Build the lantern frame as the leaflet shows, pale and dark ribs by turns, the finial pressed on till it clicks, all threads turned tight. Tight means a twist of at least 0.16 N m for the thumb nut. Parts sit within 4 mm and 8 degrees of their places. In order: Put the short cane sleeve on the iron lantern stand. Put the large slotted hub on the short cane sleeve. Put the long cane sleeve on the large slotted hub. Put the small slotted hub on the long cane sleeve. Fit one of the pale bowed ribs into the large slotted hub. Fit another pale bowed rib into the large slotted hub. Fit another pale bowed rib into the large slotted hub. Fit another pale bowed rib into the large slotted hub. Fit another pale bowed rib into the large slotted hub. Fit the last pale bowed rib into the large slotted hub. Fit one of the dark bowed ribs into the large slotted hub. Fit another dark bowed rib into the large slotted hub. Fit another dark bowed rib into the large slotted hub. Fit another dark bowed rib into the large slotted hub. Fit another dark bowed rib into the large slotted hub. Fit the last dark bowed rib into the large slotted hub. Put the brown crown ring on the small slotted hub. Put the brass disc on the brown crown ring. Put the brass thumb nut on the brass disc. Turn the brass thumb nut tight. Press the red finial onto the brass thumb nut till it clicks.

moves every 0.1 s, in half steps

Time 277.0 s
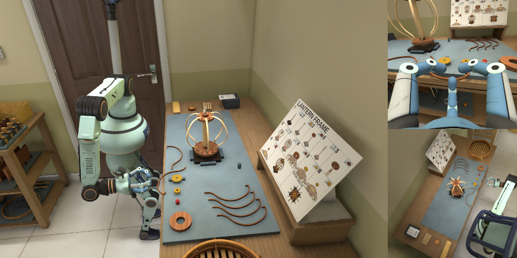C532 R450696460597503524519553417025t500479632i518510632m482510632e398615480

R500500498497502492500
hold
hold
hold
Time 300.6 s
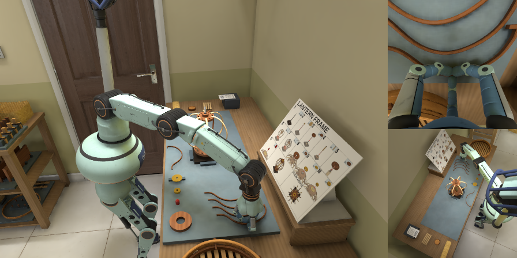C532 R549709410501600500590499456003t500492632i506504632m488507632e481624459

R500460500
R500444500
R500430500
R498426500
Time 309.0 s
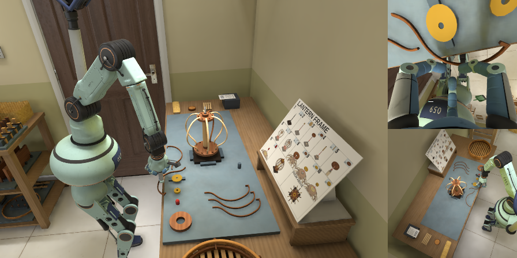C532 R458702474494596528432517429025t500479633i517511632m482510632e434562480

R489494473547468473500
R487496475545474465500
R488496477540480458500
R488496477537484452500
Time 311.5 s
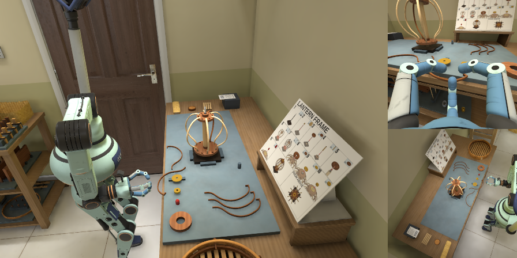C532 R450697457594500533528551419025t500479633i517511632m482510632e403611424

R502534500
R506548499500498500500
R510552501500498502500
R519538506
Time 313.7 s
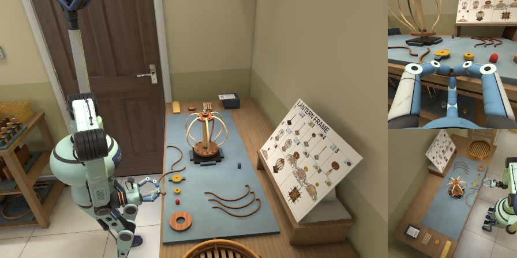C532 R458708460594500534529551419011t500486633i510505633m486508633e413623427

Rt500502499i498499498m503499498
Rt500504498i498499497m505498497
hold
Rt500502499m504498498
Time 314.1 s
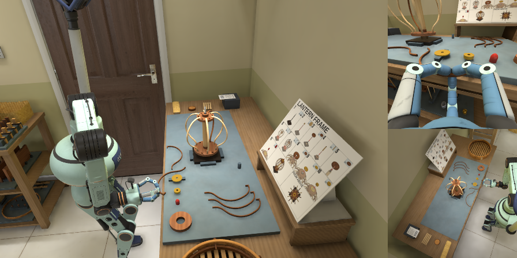C532 R458708460594500534529551419008t500488632i509504632m487507632e413623427

hold
hold
Ri498501499
hold
hold
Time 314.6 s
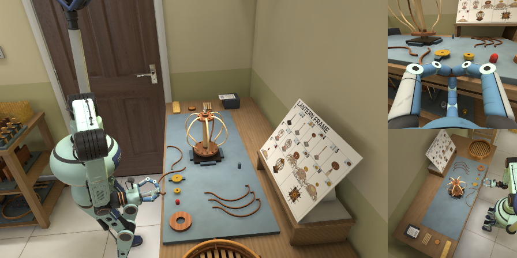C532 R458708460594500534529551419008t500488632i509504632m487507632e413623427

Rt500502499i495499498m506497497
Rt500505497i492497495m509495494
Rm510495494
Rt500505497i492498495m510494493
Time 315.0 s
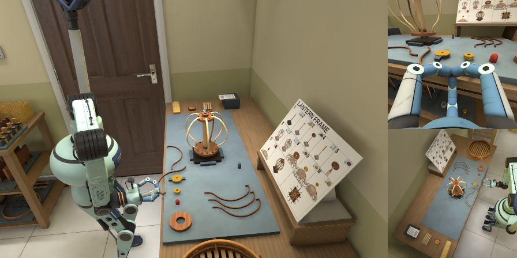C532 R458708460594500534529551419005t500490631i507502631m488507632e413623427

Rt500504498i493499496
hold
R500498500
R500488500i493500497
R504474502
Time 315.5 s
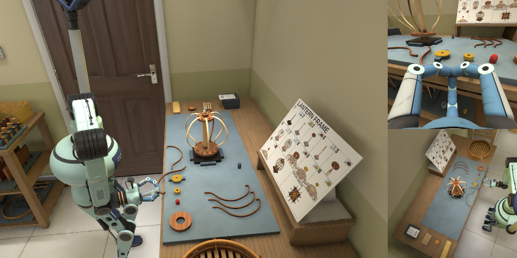C532 R458707460594500534529551419004t500490631i507502630m488507632e413622427

R512456501
R520438500500498498500
R518418500495496494500
R510404501489492491500
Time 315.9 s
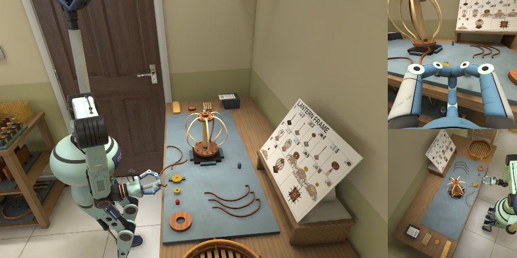C532 R462694460594499535531549419004t500490631i507502631m488507632e415609429

R504396502485490488500
R500396500482490486500i493501496
R500394498478488484500
R500394498476486482500
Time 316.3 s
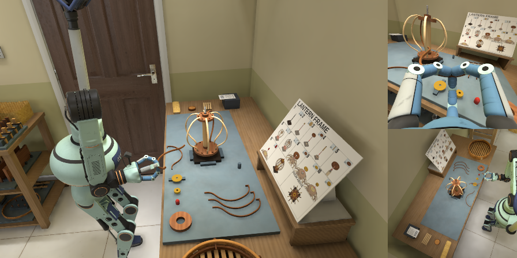C532 R462674460591496541539537416004t500490631i507502631m488507632e413587436

R502394500472486483500
R502394500470486481500
R502392498466486482500i493502497
R500394498464484482500
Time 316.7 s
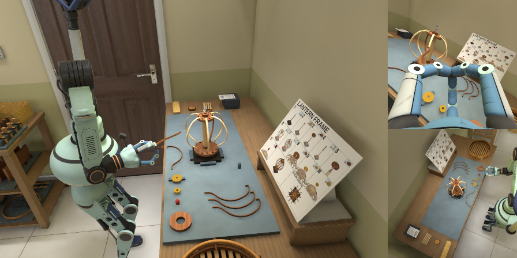C532 R462648460585496552552508415004t500491631i507502631m488507632e408566448

R500394500460484480500
R502392498458484480500
R502392498456482481500
R502392498452482481500
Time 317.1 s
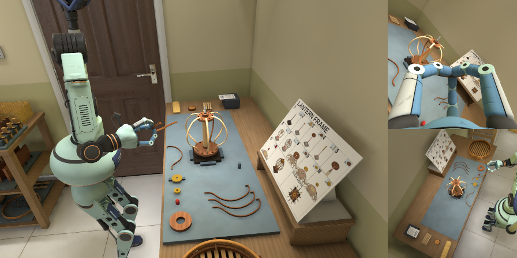C532 R462625460578503563562474426004t500491631i507502631m488507632e401549466

R502392500450484481500
R500390500448484481500
R500390500448482481500
R502390500448482481500
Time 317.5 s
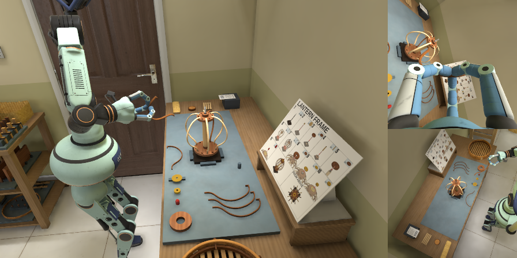C532 R462601460571519568564441451004t500491631i507502631m488507632e394538484

R502390500446484484500i493502497m510493492
R504392502446484486500
R513396507446480486500
R527402511448474485500
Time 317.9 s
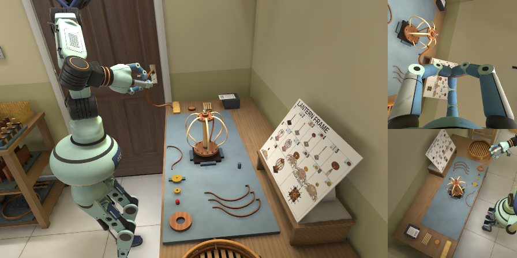C532 R463578460565540565560421489004t500491631i507502631m487507632e389534498

R549420527452466487500i494498495m510495494
R562444538461462490500
R545470529477474494500
hold
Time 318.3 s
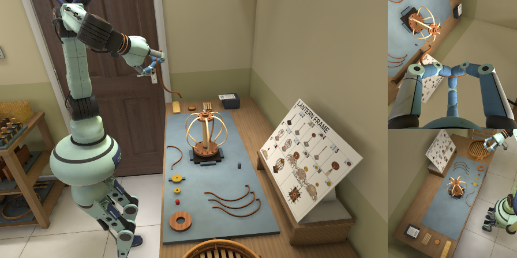C532 R473566467552555566553419526004t500491631i507502630m488507632e392535498

hold
hold
R539498524492482497500
R578496550483464496500
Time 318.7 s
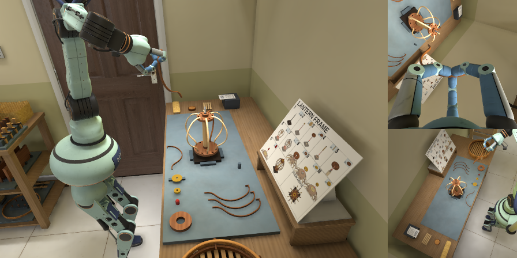C532 R476565469549555567550419530004t500491631i507502630m488507632e393535497

R595498560479458494500
R595500558479460492500i493500497m509493494
R590508555479462492500
R590522553479464492500
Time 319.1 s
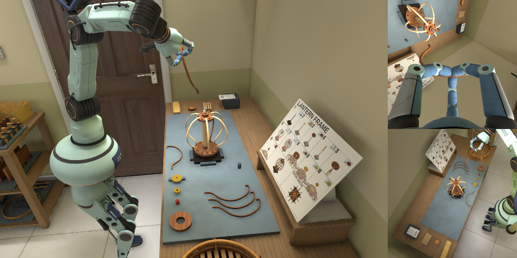C532 R495566482530565570533424556004t500491631i507502630m488507632e408541491

R582544550484468498500
R569566545488472503500
R550584533493478509500
R535596524496482515500
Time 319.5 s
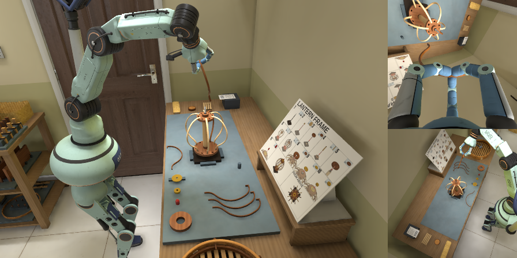C532 R509577491516572568521430569004t500491631i507502630m487507633e425551488

R528602517498484516500
R528602515498486516500
R528602515496484517500
R528602515494484515500
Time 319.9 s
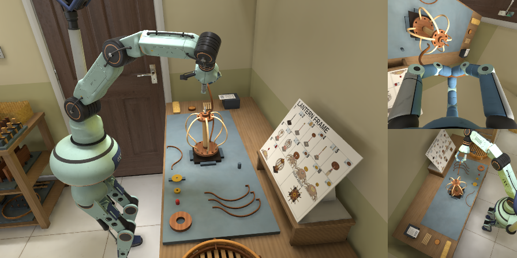C532 R515602495496574567520435574004t500491631i507502630m487507633e438562487

R526602515493484513500m510494492
R526602517493484511500
R528600517493484509500
R528604517491484509500
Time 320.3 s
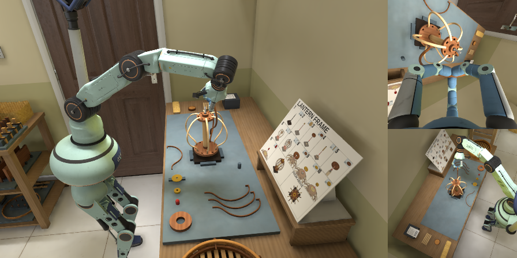C532 R520624499481577561516441579004t500491631i507502630m487507632e450577488

R526598515491486507500
R522590514492486503500
R517570512494490501500
R511546507494494501500
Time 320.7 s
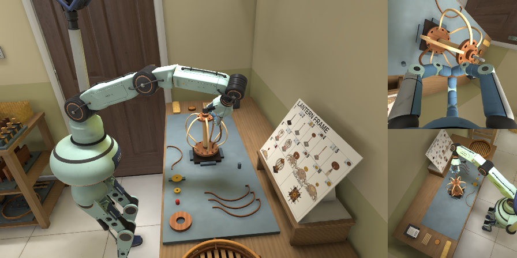C532 R525644502472579555510446584004t500491631i507502630m487507632e458592490

R506524503496496500500
R502510502
R502502500
R500500500
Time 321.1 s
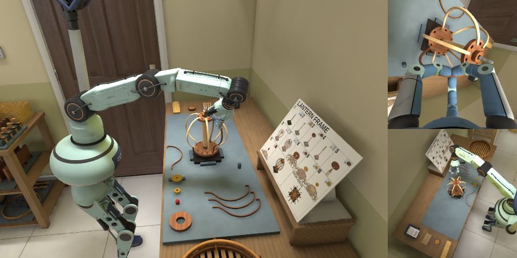C532 R526647502471580553509447585004t500491631i507502630m487507632e459595490

hold
hold
R495506511502496498500
R490514519504492496500
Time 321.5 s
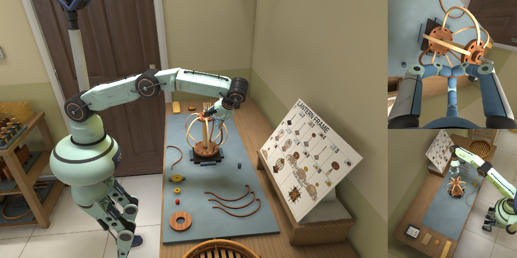C532 R526647502471580553508447585004t500491631i507502630m487507632e459593491

R488518521504492496500
R492518515502494498500
R497512508
R500506504500498498500
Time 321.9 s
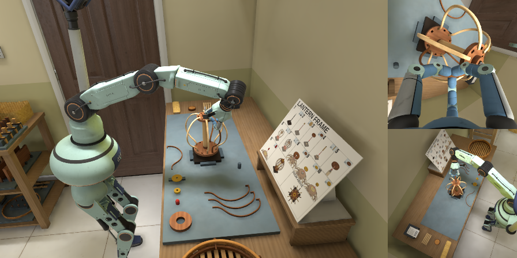C532 R523651506470579553503445584004t500491631i507502630m487507632e458590493

hold
R498500500
Ri493501497m510493493
hold
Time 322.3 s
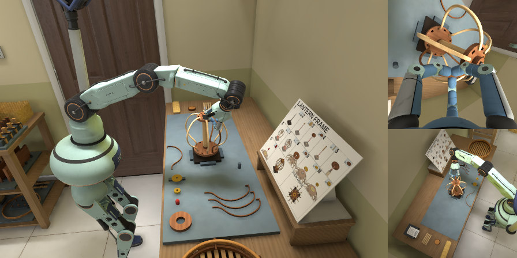C532 R523652506471580553502445584004t500491631i507502631m487507632e458589493

hold
hold
R500502500i494498496m510495494
hold
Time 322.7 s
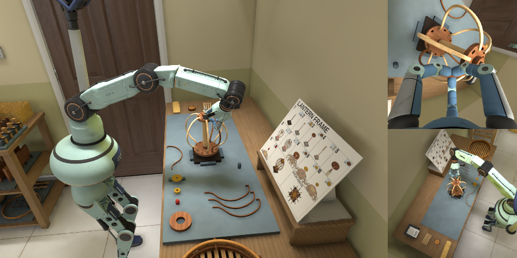C532 R523652506471580553502445584004t500491631i506502631m487506632e458589493

R500504500
R500504500
R500506500
R500506500
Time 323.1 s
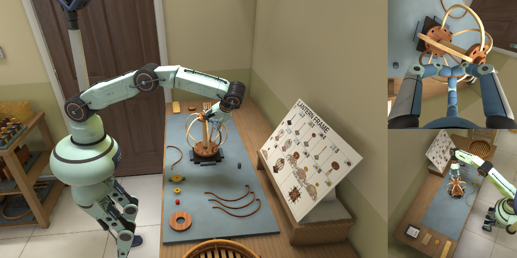C532 R523653506471580553502445584004t500491631i507501631m488507633e458589493

R500506500
R500506500
hold
hold
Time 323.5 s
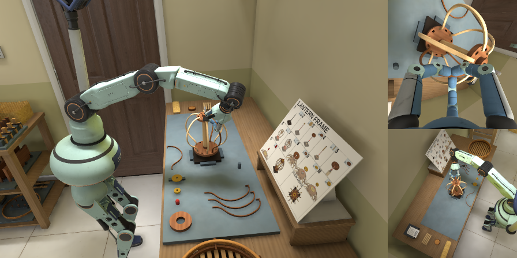C532 R523654506471580553502445584004t500491631i507501631m488507633e458590493

hold
hold
R500502500500502500500i493500495m509493493
R502504500500504500500
R502504500500504500500
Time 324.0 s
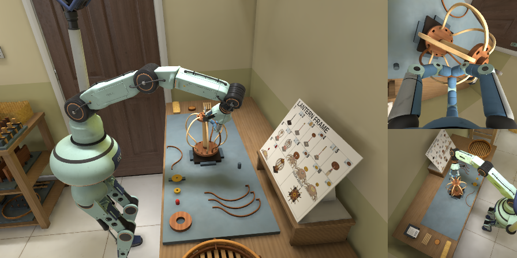C532 R524654506471580553503445584004t500491631i507502630m487506633e458589493

R500504500498504502500t500503498i495500497m507495495
Rt500501499i498500499m503498498
R500500500500500500500t500499500i501500500m499501500
Rt500497500i503502500m498502500
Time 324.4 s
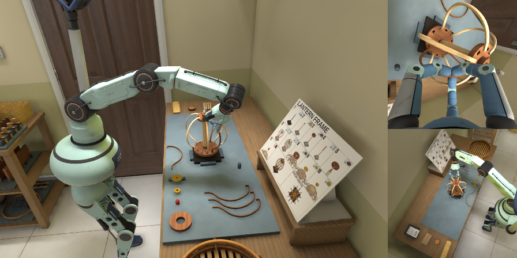C532 R523655506471580553505446584007t500489631i508502631m486507633e458589493

Rt500495500i504503500m496502500
Rt500491501i509507501m494503499
Ri508507502
Rt500496501i506505502m500501500
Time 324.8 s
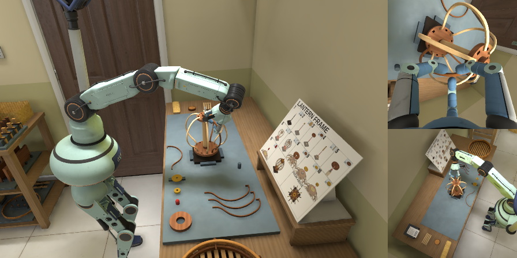C532 R523655506471580553505446584023t500481632i515508632m481510632e458589493

hold
hold
R507490493
R512480485
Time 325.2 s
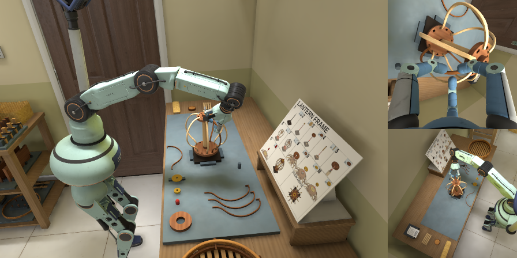C532 R524654506472580553505446584023t500481632i517509632m483510633e458590493

R514472476
R507466475
R486468483500500502500
R465470494500500504500
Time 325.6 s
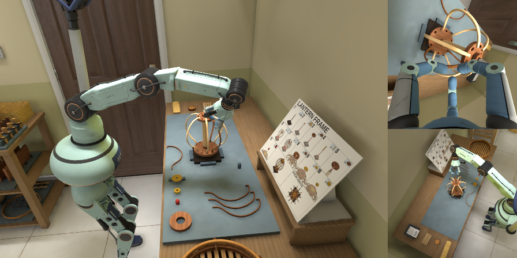C532 R524646501471580553505446584022t500481632i517509632m483510633e459593490

R454472501500500502500
R450474503500500498500
R458478504
R468486503498500498500
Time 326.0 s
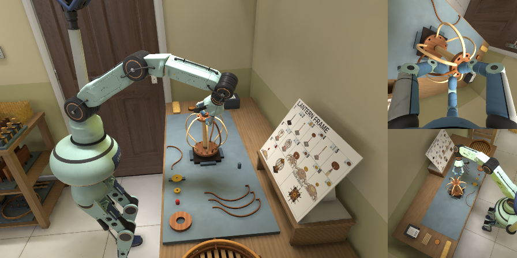C532 R514641502472580553505446584022t500481632i517509632m483510633e450576492

R482494500
R492496499
R500498500500498500500
hold
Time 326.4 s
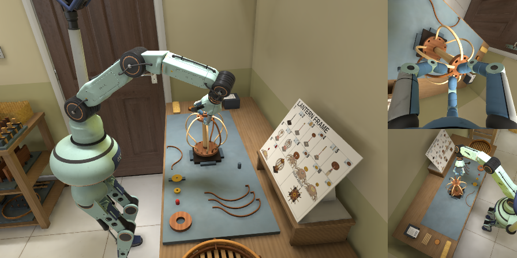C532 R513641502472580553504446584022t500481632i517509632m483510633e448572492

R500500500
hold
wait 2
B505500500
B516500499
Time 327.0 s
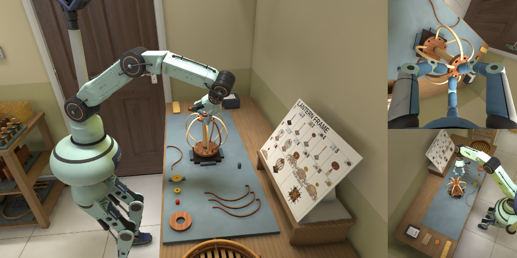C532 R513640502472580553504446584022t500481632i517509632m483510633e449572492

B532499499
B545499498
B553499498
B552499498
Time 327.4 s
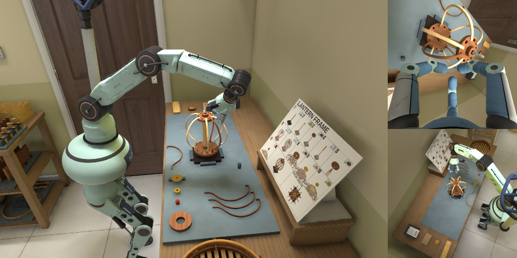C532 R531640502472580553505446584022t500481632i517509632m483510633e466572493

B545499499
B532499499
B516499499
hold
